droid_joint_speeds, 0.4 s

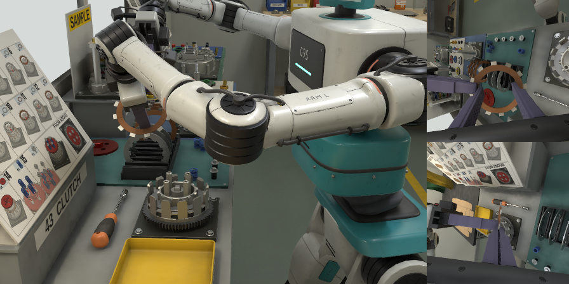R joints 97 63 -80 105 -56 68 -128, 469 -149 239, 14 69 -71, -14 -69 -71, 2. L joints 85 17 -71 78 -69 72 -117, 479 -103 203, -14 -69 -71, -12 72 -68, 65. Torso joints 356. Base. Camera 484 970 549, -14 -92 -37, -99 15 0

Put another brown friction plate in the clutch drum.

[0.00, 0.00, 0.00, 0.00, 0.00, 0.01, 0.00, 0.83, 0.00, 0.00, 0.00, 0.00, 0.00, 0.00, 0.00, 0.47, 0.000, 0.000, 0.000, 0.000]
